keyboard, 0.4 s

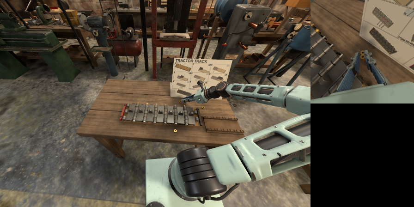R 223 586 524, -51 75 42, 64 1 77, 17. Base. Camera 641, 0 77 64, 100 0 0

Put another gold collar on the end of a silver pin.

> a42 r3 w1 k9 e11 l8 x17
